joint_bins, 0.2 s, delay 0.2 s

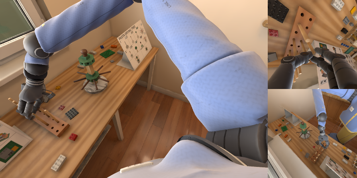R joints 106 8 -112 107 -33 12 44, 596 313 168, -14 53 -83, -84 38 39, 0, tips 0 -9 175, 15 16 178, -15 4 175. Torso joints 587. Base. Camera 128 -33 689, 59 -26 -76, -40 -91 0

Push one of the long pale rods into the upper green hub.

138 133 132 133 128 134 128 0 128 128 128 128 128 128 128 128 128 128 128 128 128
